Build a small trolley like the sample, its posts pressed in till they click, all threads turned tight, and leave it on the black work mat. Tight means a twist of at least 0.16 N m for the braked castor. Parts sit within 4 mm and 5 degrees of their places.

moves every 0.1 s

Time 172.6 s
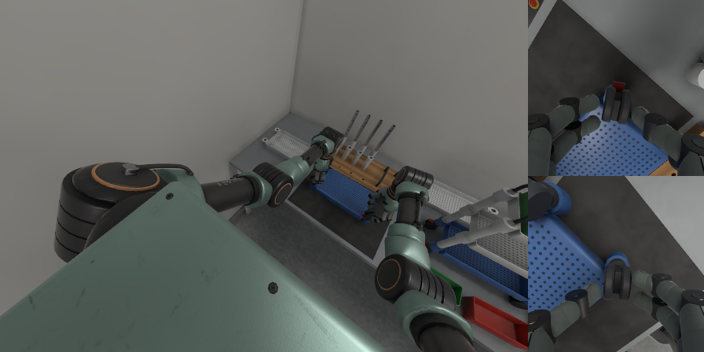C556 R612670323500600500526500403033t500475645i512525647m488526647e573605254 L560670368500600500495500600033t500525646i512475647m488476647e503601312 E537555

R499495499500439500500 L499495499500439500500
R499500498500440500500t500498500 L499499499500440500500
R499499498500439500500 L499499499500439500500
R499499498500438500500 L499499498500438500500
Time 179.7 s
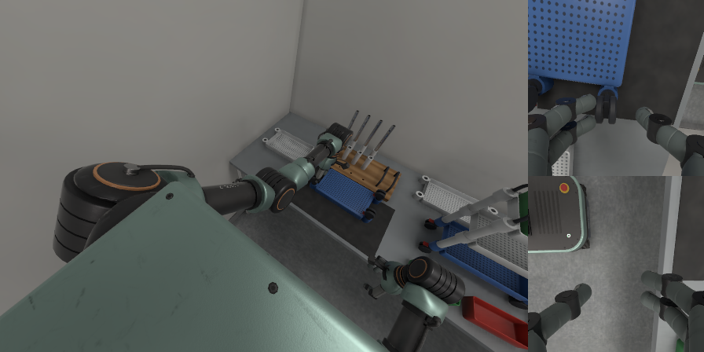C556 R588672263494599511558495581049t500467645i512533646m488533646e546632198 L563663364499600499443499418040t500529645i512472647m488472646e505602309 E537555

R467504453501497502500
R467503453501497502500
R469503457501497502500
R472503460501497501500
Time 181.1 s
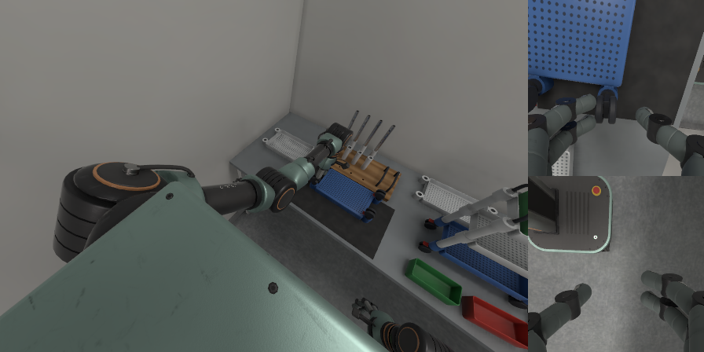C556 R570674236490599513553495585049t500467645i512533646m488533646e531621163 L563663364499600499443499418040t500529645i512472647m488472646e506602309 E537555

hold
hold
hold
B501498500
B505490499
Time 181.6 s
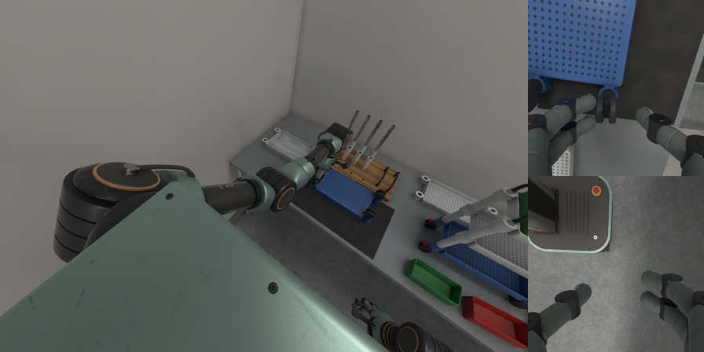C556 R570674236490599513553495585049t500467645i512533646m488533646e531621163 L563663364499600499443499418040t500529645i512472647m488472646e506602309 E537555

B511479497
L502500499 B518466495
B523456494
R504501498 B527447493
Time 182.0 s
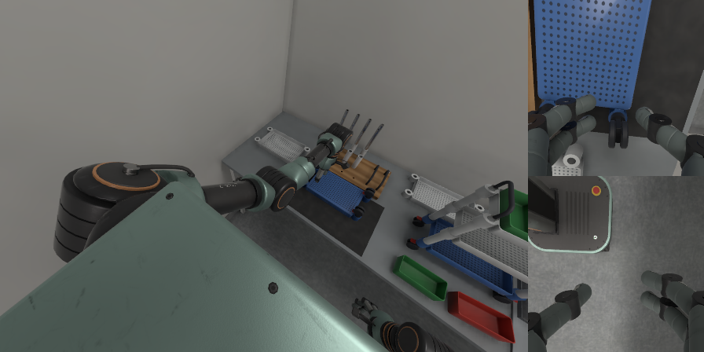C556 R571674236490599513553495585049t500467645i512533646m488533646e533621163 L564663364500600499443499418040t500529645i512472647m488472646e508601309 E537555

B529443493
B530440492
B530440492
B528445492
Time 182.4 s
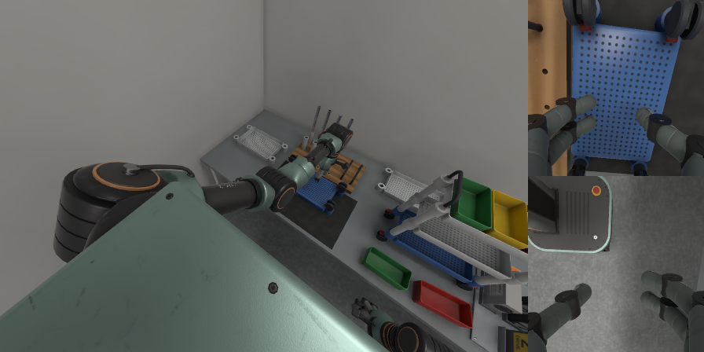C556 R570674236490599513553495585049t500467645i512533646m488533646e531621163 L563664364499600499443499418040t500529645i512472647m488472646e506602309 E537555

B526451493
B522458494
B516469496
B510481498
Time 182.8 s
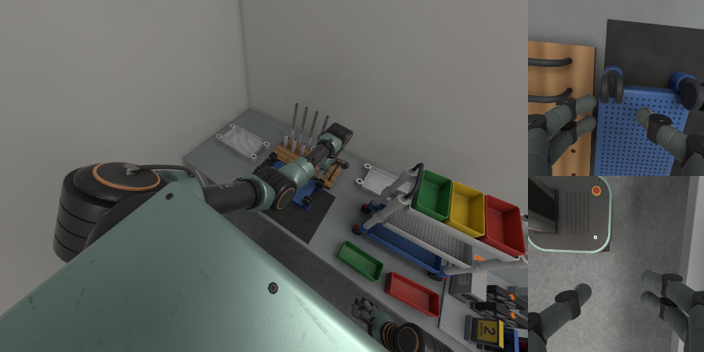C556 R569675236489599513553495585049t500467645i512533646m488533646e528621164 L562664364499600499443499418040t500529645i512472647m488472646e503602310 E537555

hold
hold
L497499500500500499500
hold
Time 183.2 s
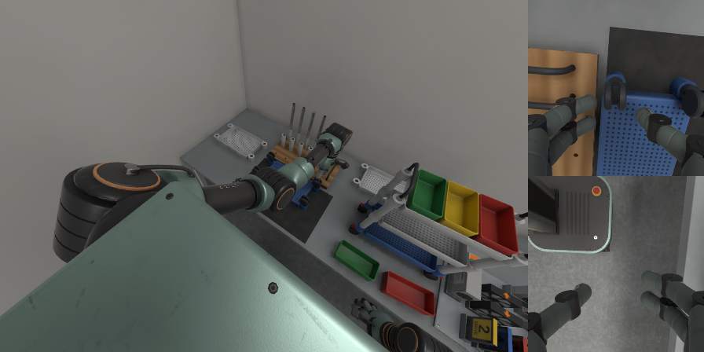C556 R569674236490599513553495585049t500467645i512533646m488533646e530621164 L563664364499600499443499418040t500529645i512472647m488472646e505602309 E537555

hold
hold
hold
hold
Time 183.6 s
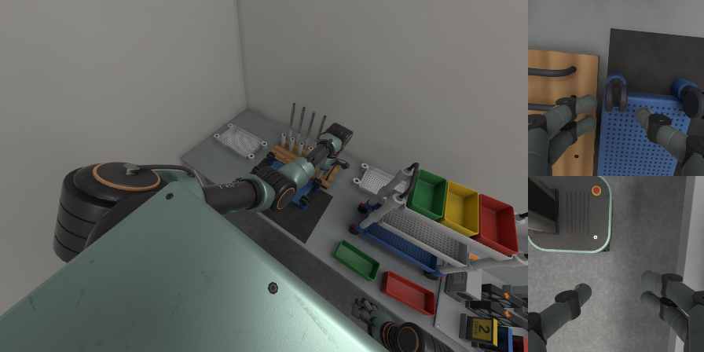C556 R569675236489599513553495585049t500467645i512533646m488533646e530621164 L563664364500600499443499418040t500529645i512472647m488472646e505602310 E537555

hold
hold
L499500499
L499504499
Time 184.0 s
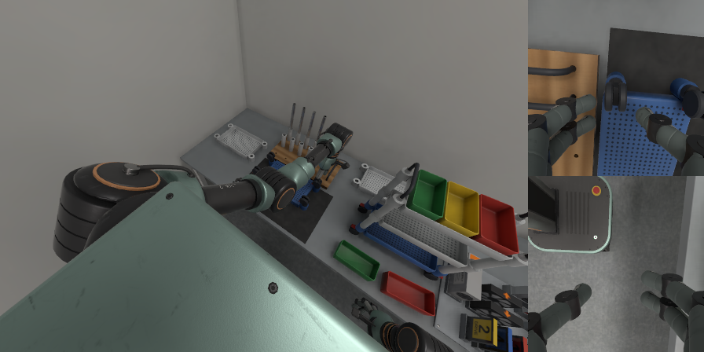C556 R570674236490599513553495585049t500467645i512533646m488533646e531621163 L563664364500600499443499418040t500529645i512472647m488472646e506602309 E537555

L499508498501499500500
L498510499
L499510499
hold
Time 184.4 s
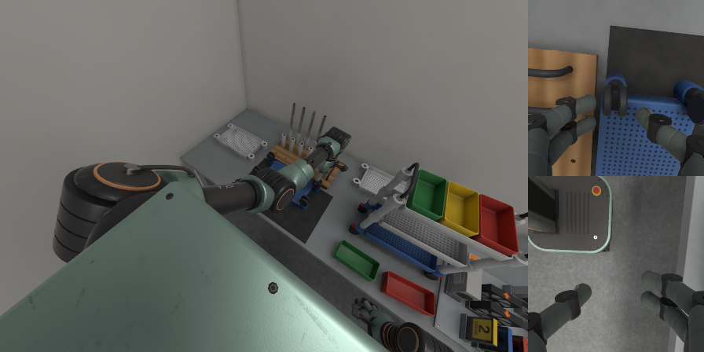C556 R570674236490599513553495585049t500467645i512533646m488533646e531621163 L563667364500600500444500417040t500529645i512472647m488472646e505602309 E537555

L499501499
hold
hold
L500506500t500496500i500505500m500504500
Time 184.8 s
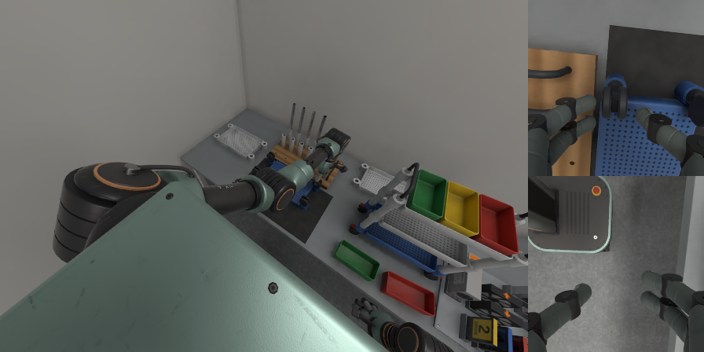C556 R570674236490599513553495585049t500467645i512533646m488533646e531621163 L563668364500600500444500417040t500529645i512472647m488472646e505602309 E537555

L500512500t500490500i500511500m500511500
L499514500t500491498i500508498m500507499
L499512500t500498500i500503500m500502500
L498508499t500496499i500504499m500503499
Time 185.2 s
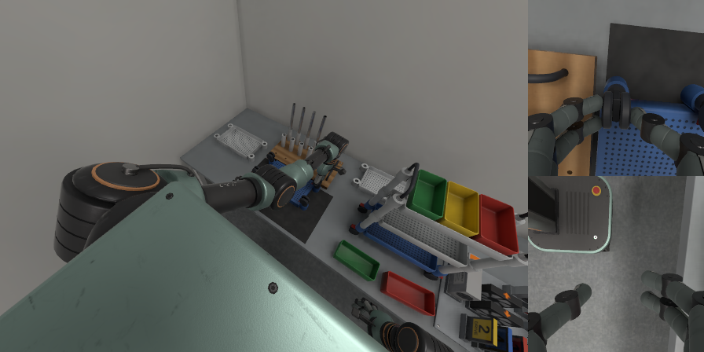C556 R570674236490599513553495585049t500467645i512533646m488533646e531621163 L563674364500600500444500417026t500522645i512479646m488479646e506601311 E537555

L498504499t500482494i500515496m500514496
L499501499t500469485i500526490m500525491
Lt500465479i500530486m500528487
Lt500466480m500527488
Lt500466480m500528488
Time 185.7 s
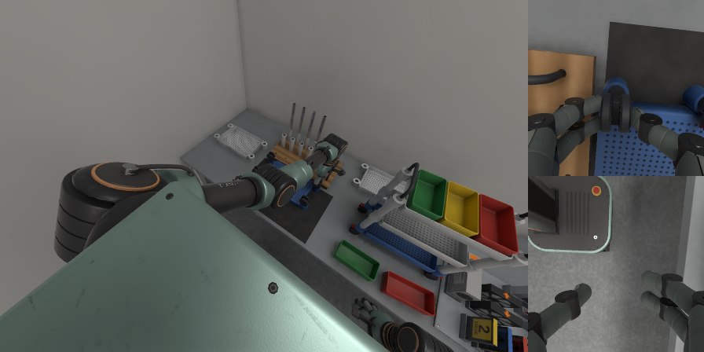C556 R570675236490599513553495585049t500467645i512533646m488533646e531621164 L563675364500600500444500417021t500519644i512481646m488481646e506601311 E537555

L499500499499500500500
hold
hold
L496492500499500497500
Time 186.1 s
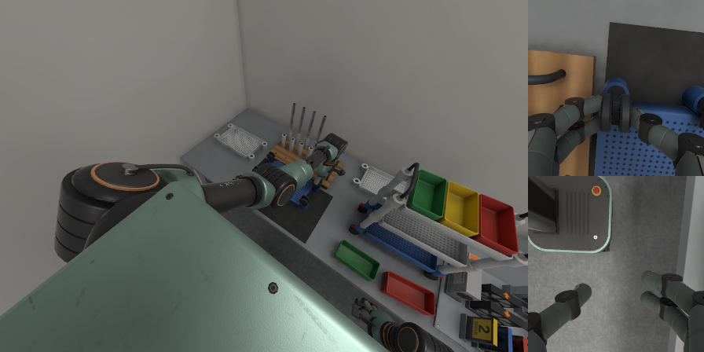C556 R570675236490599513553495585049t500467645i512533646m488533646e531621164 L563675364500600500444500417021t500519644i512481646m488481646e506600311 E537555

L493483501498500493500
L488470503498500489500
L484461503497501486500
L479456504496501484500
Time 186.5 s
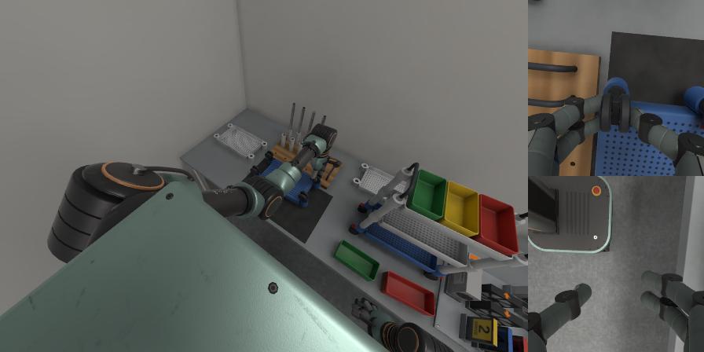C556 R569674236489599513553495585049t500467645i512533646m488533646e530621163 L559663365517598496444507418021t500519644i512481646m488481646e498610307 E537555

L476454505495500483500
L473456506495500483500
L470456507495500482500
L467458508495500482500
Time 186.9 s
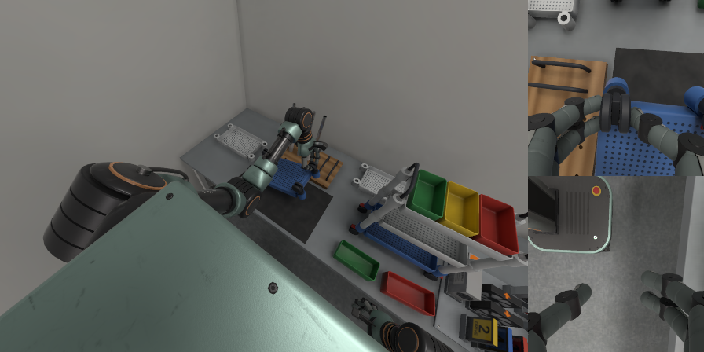C556 R570674236489599513553495585049t500467645i512533646m488533646e531621163 L550647367537592491446514417021t500519644i512481646m488481646e482616311 E537555

L465460509495500482500
L462463510495500482500
L461466510495500482500
L458469511495500482500
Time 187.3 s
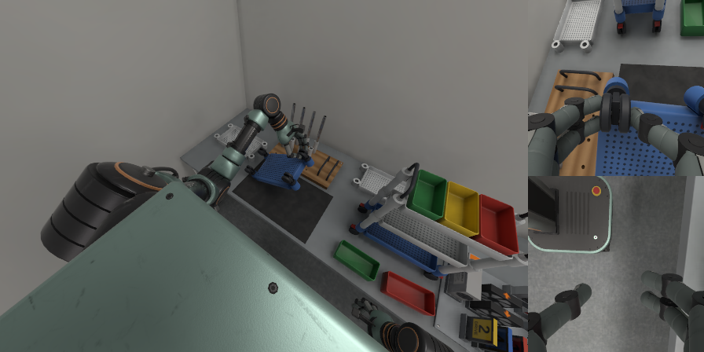C556 R570674236489599513553495585049t500467645i512533646m488533646e531621163 L537632370559579485450522416021t500519644i512480646m488481646e459616319 E537555

L456471511495500481500
L455475511495500482500
L453478511495500482500
L451481513495500482500
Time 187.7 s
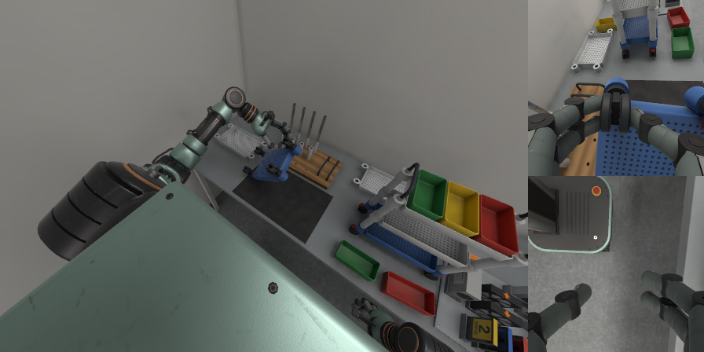C556 R570674236490599513553495585049t500467645i512533646m488533646e531621163 L520621374577560480456528415021t500519644i512480646m488480646e430607324 E537555

L452485513495500482500
L451488514495499482500
L450491514495499482500
L450492514495499483500
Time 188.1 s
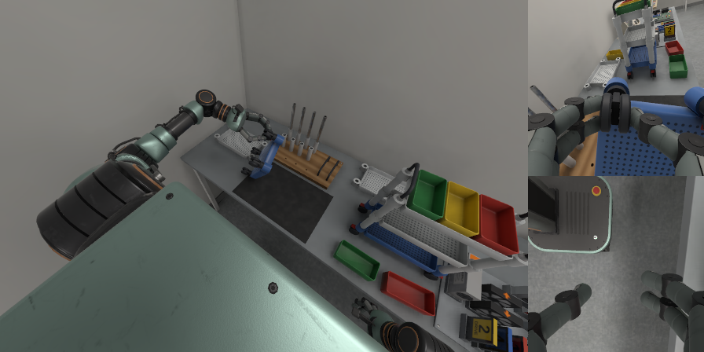C556 R570674237490599513553495585049t500467645i512533646m488533646e531621164 L501615379590537477464532413021t500519644i512480646m488480646e411595323 E537555

L455492513496499484500
L467489510497499489500
L481487506498499494500
L494487502
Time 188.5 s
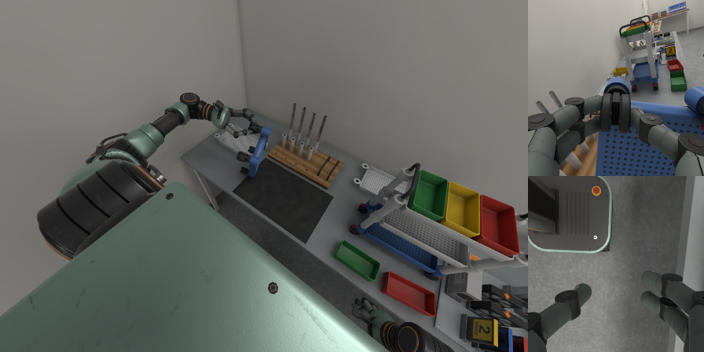C556 R570674236490599512553495585049t500467645i512533646m488533646e532621163 L487611383595521476470534411021t500519644i512481646m488481646e407589322 E537555

L499492499
L500495497
hold
L500497499500500499500
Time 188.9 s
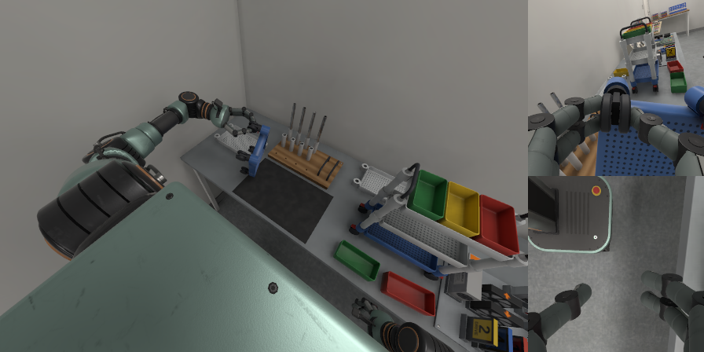C556 R570674236490599513553495585049t500467645i512533646m488533646e532621163 L487610383595521476470534411021t500519644i512481646m488481646e405588322 E537555

hold
hold
hold
hold
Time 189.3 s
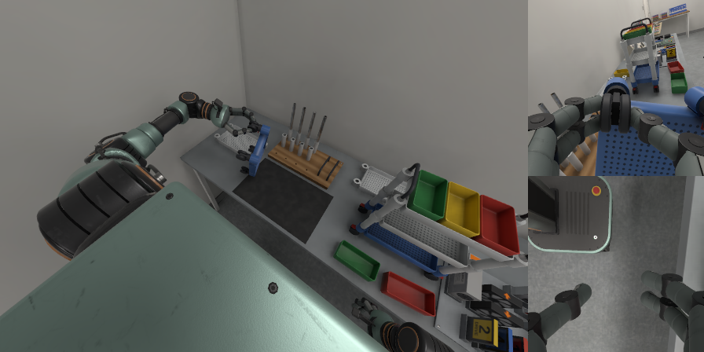C556 R570674236490599513553495585049t500467645i512533646m488533646e532621163 L487610383595520476470534411021t500519644i512481646m488481646e406589322 E537555

L500497497
L501497496
L501497497t500467481i500530486m500529486
hold
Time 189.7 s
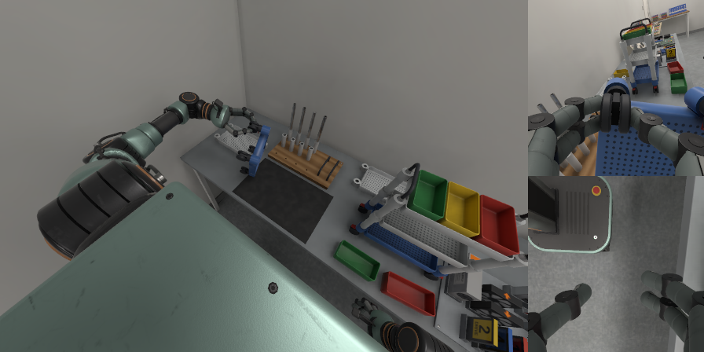C556 R570674236490599513553495585049t500467645i512533646m488533646e532621163 L487610382595521476470534411021t500519644i512481646m488481646e406588322 E537555

hold
hold
hold
hold
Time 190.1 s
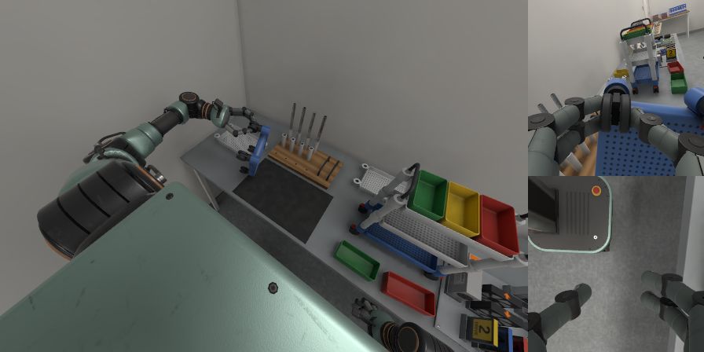C556 R570674236490599513553495585049t500467645i512533646m488533646e532621163 L487609383595520476470534411021t500519644i512481646m488481646e406589322 E537555

R502491505502499502500 L508493494500501499500
R504482513504498503500 L518489490500503498500
R507472522507497505500 L529484485499505497500
R508466528509496507500 L535481482498506497500
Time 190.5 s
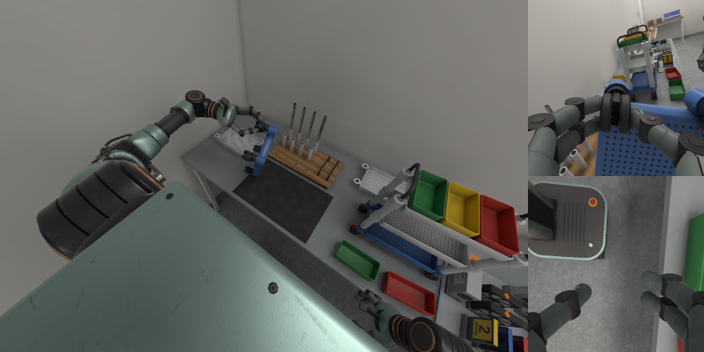C556 R572666243484597519550491586049t500467645i512533646m488533646e538623165 L496605379594518471467534412021t500519644i512481646m488481646e408591322 E537555

R509460532510495508500 L537478480498506497500
R508458533510495508500 L537478479498506496500
R508456533510495508500 L537477478499506496500
R508457532510495508500 L535478478499506496500
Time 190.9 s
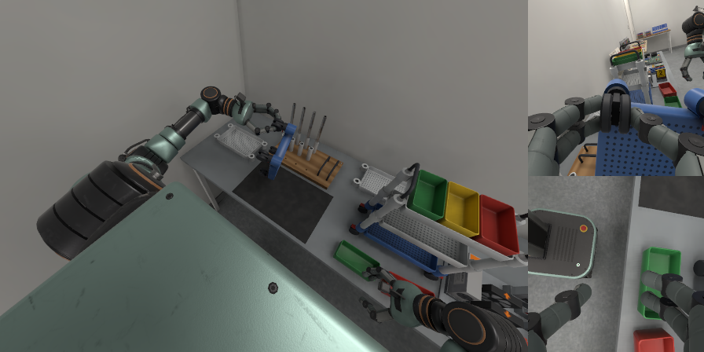C556 R574651256474592529546486588049t500467645i512533646m488533646e557627173 L509598372592513464461533414021t500519644i512481646m488481646e416598324 E537555

R508456532510495508500 L535477477498506496500
R509456531510495509500 L536477477498506496500
R510455531511495509500 L536477476498505496500
R511454530512495509500 L535477476499505496500
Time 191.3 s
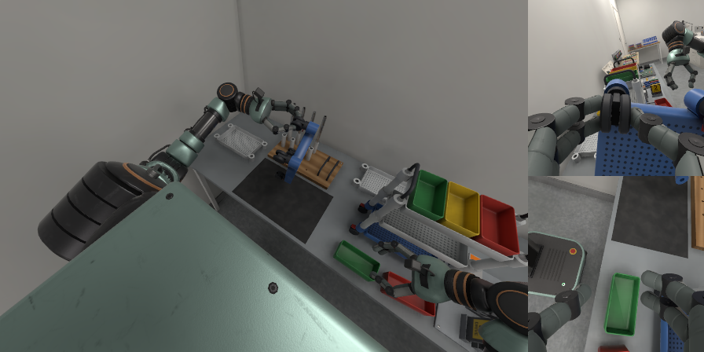C556 R578631271459582540541478588049t500467645i512533646m488533646e575627185 L525589361589507455455533417021t500519644i512481646m488481646e428605324 E537555

R510454529512495509500 L534477475499505496500
R510453528512496510500 L534476475498505496500
R511454527512496510500 L534476476498504496500
R513452527513496510500 L535476475498504496500
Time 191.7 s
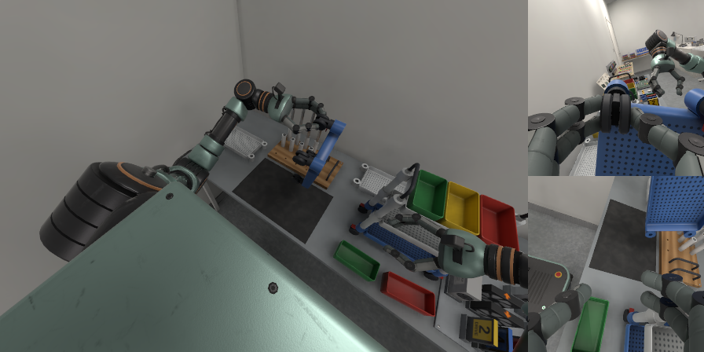C556 R582611284446568549539469586049t500467645i512533646m488533646e589622195 L539580352586502449452534419021t500519644i512481646m488481646e442611324 E537555

R513452526514496510500 L534476474498505496500
R512453525514496511500 L533477475498505497500
R512453525514496512500 L532477476498504497500
R512453525515497512500 L529478477498503497500
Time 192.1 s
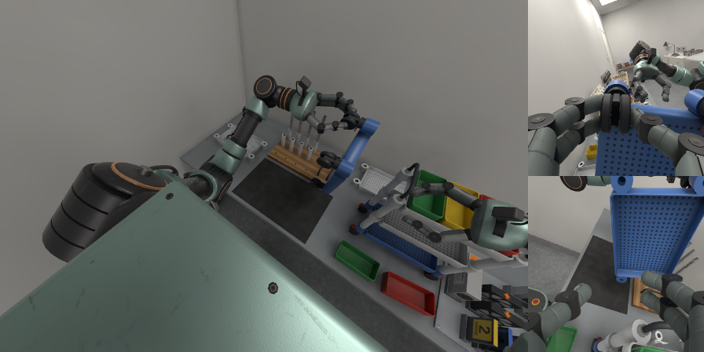C556 R587592295434549557540459582049t500467645i512533646m488533646e597616206 L553571342583497444448534422021t500519644i512481646m488481646e460614322 E537555

R511453526515497512500 L523482481499503497500
R509453526515496512500 L516486486499502497500
R506456526515496512500 L507492493
R503460527515497512500 L501496497
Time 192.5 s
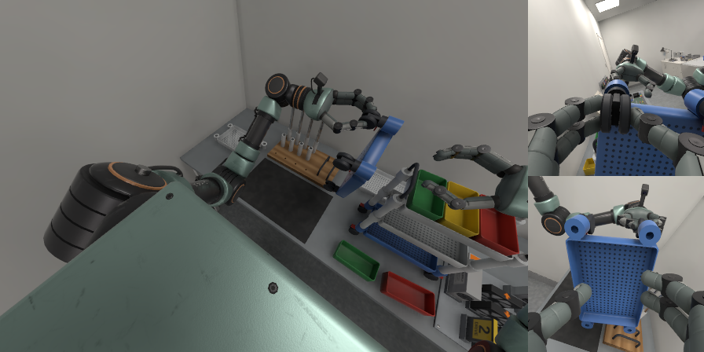C556 R591573306424524561544450574049t500467645i512533646m488533646e600610218 L559567338581495442447534423021t500519644i512481646m488481646e470614319 E537555

R496466527515497512500
R490474525513497510500
R485486520508498506500
R483494515503500503500
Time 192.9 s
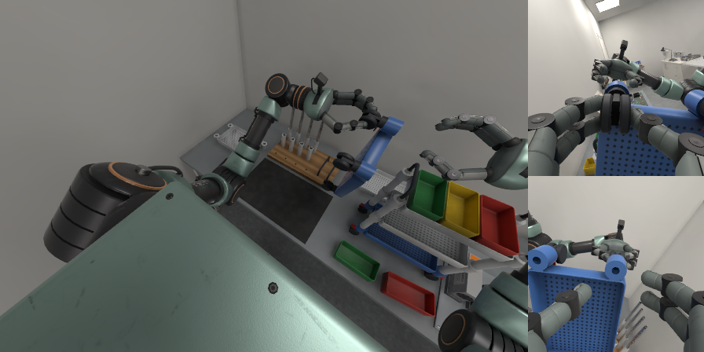C556 R587564316420505560548444568049t500467645i512533646m488533646e596609229 L559567337581495442447534423021t500519644i512481646m488481646e470614319 E537555

R488499507
R495499501
hold
hold
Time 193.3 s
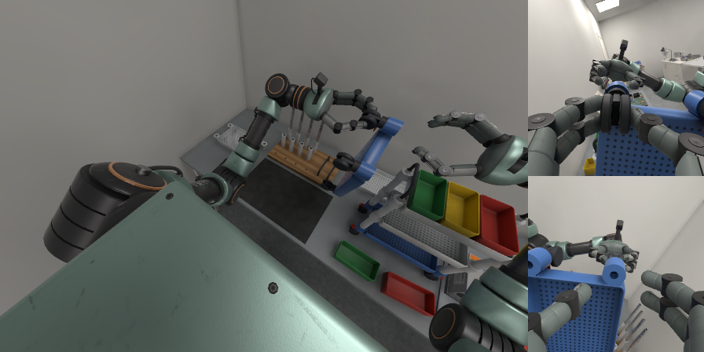C556 R585564317421505561548445568049t500467645i512533646m488533646e594610232 L559567337581495442447534423021t500519644i512481646m488481646e470614319 E537555

hold
hold
L498498499
hold
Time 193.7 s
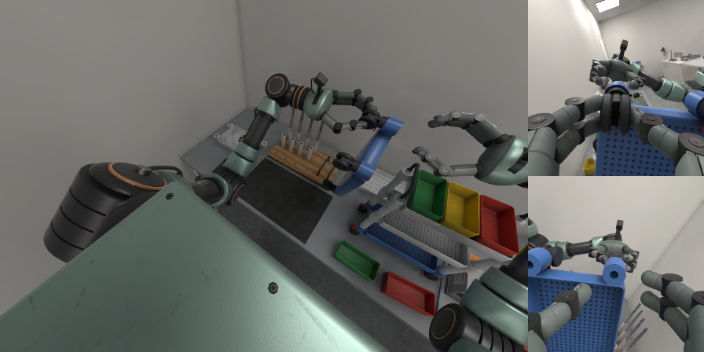C556 R585564317421505561548445568049t500467645i512533646m488533646e594610232 L559567338581495442447534423021t500519644i512481646m488481646e470614319 E537555

L498498499
hold
hold
L499498499
